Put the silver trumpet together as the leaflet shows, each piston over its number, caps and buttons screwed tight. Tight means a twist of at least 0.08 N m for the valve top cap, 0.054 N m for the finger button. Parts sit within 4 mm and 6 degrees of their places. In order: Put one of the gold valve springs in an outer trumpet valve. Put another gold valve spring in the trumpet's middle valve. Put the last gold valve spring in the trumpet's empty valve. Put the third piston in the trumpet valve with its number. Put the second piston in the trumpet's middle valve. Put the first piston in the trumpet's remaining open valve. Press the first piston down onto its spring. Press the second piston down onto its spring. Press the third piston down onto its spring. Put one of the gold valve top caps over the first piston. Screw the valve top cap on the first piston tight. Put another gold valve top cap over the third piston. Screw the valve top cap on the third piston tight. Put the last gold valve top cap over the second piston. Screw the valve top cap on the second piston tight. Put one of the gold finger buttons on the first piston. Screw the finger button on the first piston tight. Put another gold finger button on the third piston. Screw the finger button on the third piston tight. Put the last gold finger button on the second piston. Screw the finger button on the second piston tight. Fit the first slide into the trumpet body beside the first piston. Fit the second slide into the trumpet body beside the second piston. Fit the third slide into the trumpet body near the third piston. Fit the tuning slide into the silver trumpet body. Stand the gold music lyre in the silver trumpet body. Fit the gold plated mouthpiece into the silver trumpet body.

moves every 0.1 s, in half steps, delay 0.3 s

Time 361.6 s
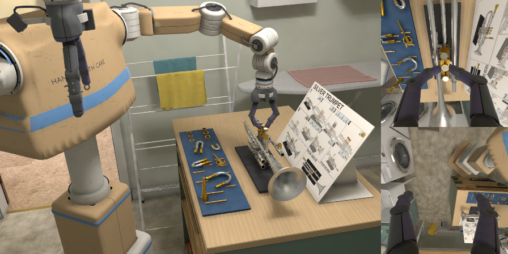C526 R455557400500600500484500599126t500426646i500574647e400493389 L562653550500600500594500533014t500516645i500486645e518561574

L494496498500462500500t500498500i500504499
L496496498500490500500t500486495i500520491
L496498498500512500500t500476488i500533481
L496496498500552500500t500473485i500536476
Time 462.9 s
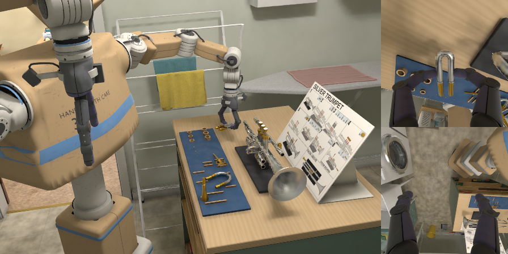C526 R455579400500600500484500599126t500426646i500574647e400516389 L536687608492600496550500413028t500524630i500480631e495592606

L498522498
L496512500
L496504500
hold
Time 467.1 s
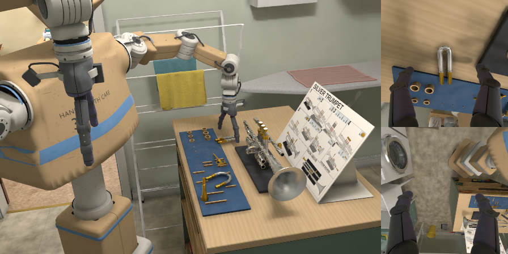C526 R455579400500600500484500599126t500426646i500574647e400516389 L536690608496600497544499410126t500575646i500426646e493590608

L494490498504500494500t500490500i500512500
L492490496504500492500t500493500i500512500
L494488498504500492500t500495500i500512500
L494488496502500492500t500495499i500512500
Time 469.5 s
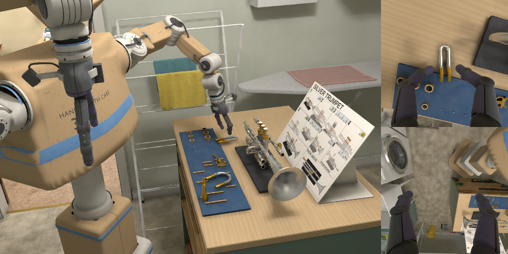C526 R455580400500600500484500599126t500426646i500574647e400516389 L533684606522597510544499410045t500531646i500470646e481578617

hold
hold
hold
hold
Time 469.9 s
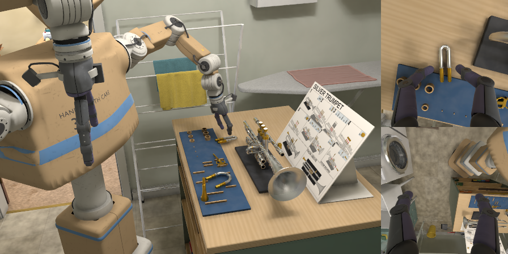C526 R455579400500600500484500599126t500426646i500574647e400516389 L533684606523597511543499410045t500531646i500470647e481578617

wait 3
L500512500
L502526500502500500500
L502530500
L502530500
L502526502
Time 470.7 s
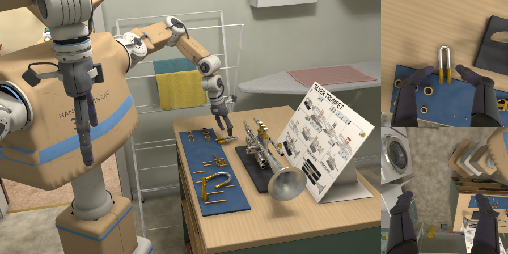C526 R454579400500600500484500599126t500426646i500574647e400516389 L533687606523597511543500410045t500531646i500470647e482580616

L500522500
L500514500
L500508500
L498502500
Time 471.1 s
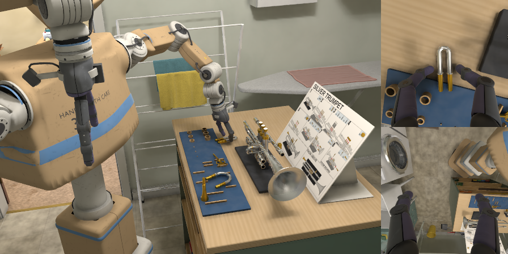C526 R455579400500600500484500599126t500426646i500574647e400516389 L534694607523597511543500410045t500531646i500470647e485584615

hold
hold
Lt500495500i500505500
hold
Lt500494500i500505500
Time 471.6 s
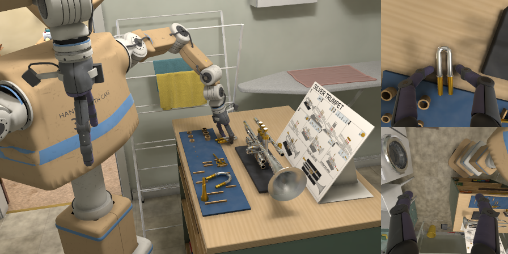C526 R455579400500600500484500599126t500426646i500574647e400516389 L534695607523597511543500410044t500531646i500470646e485585614

Lt500494500i500505500
Lt500494500i500505500
Lt500494500i500505500
Lt500497499i500504499
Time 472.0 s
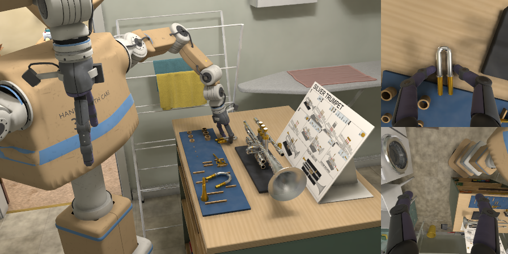C526 R455579400500600500484500599126t500426646i500574647e400516389 L534695607523597511543500410033t500525646i500476646e485585614

Lt500494498i500509497
Lt500490496i500515495
hold
Lt500489496i500515495
Lt500491497i500513496
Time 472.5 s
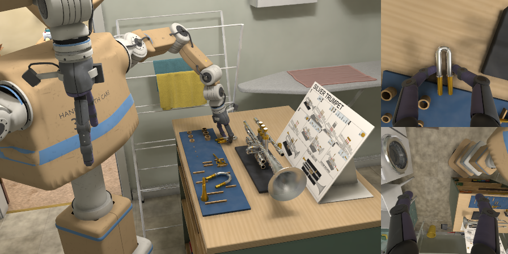C526 R455579400500600500484500599126t500426646i500574647e400516389 L534695607523597511543500410029t500523646i500477646e485585614

Lt500494499i500509498
Lt500496499i500507498
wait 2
L498490498
L498478498
L496464498500498498500
L492458496498490494500
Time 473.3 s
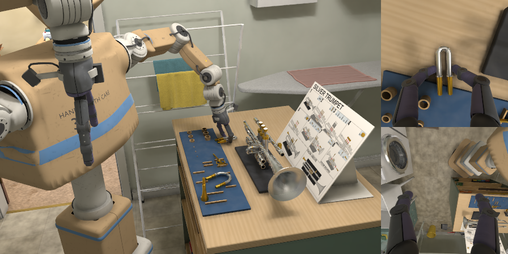C526 R455579400500600500484500599126t500426646i500574647e400516389 L534695607523597511543500410029t500523646i500477647e485585614

L486458488490474488500t500494499i500508498
L482464480484458480500t500493498i500510497e470470516
L482470474480450478500t500492498i500511497e470476512
L485476466476448478500t500491497i500513496
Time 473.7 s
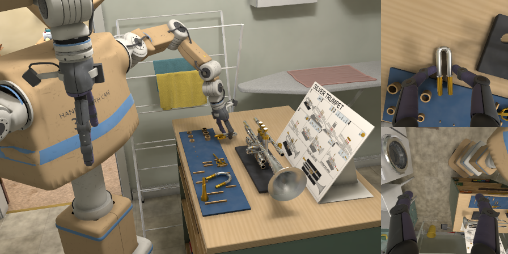C526 R455579400500600500484500599126t500426646i500574647e400516389 L533687606527596511551495414029t500523646i500477647e481579617

L489480460476450478500t500490497i500514496
L491482454474450478500i500516495
L493482452472452478500t500491497i500514496
L495484450470452479500t500495498i500509497
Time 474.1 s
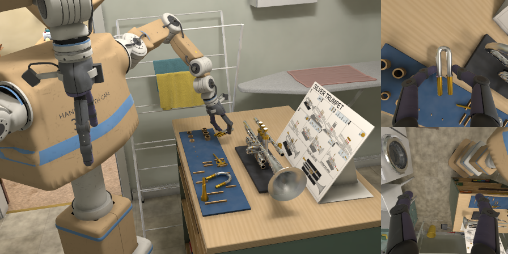C526 R454579400500600500484500599126t500426646i500574647e400516389 L531683600537593508574476438029t500522646i500477646e477575619

L499488450468452481500i500507498
L499490448468454481500
L501490446466456481500t500495499
L501490446464456481500
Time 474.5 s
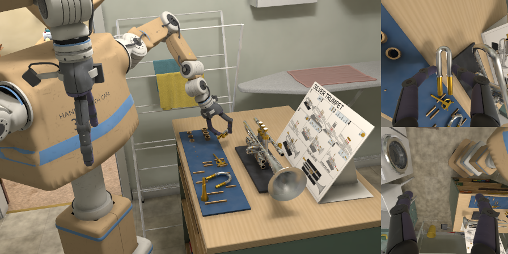C526 R454579400500600500484500599126t500426646i500574647e400516389 L531679588550586504585451480029t500523646i500477646e476575619

L503492446464458483500
L503492444462458483500
L505492442460460483500
L507494440458460483500t500494498i500508498
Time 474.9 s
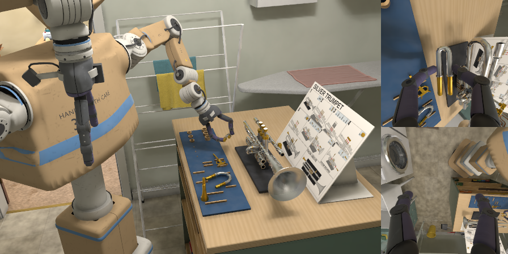C526 R455579400500600500484500599126t500426646i500574647e400516389 L532678578560580501579441518029t500523646i500477646e480580617

L509494442456462483500t500493498i500510497
L509494442456464483500t500494498i500508498
L509494442456464483500i500510497
L509496442454464483500t500493498i500512497
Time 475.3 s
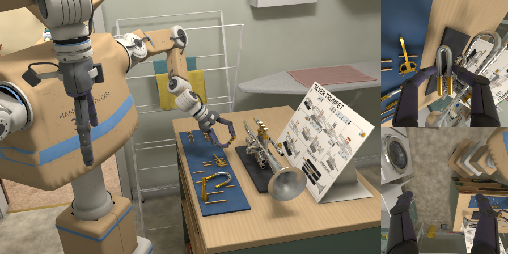C526 R455579400500600500484500599126t500426646i500574647e400516389 L534677565569572497561445557029t500523646i500477646e485592613

L511496442452466483500t500492497i500513496
L513496442450468483500t500490497i500514496e491586454
L513496444448468485500t500489497i500516495e473580462
L511498446450470487500e463574465
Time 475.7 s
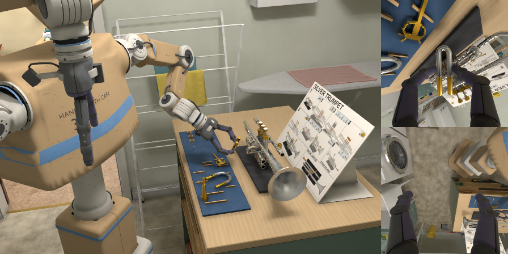C526 R455579400500600500484500599126t500426646i500574647e400516389 L536677553578563493537464586029t500523646i500477646e489611604

L513498446448474487500t500493498i500511497e459566465
L513498446448476487500t500492497i500513496e455562467
L513498446446476487500t500491497i500514496e451560465
L515498448446478487500t500490497i500516495e449554461
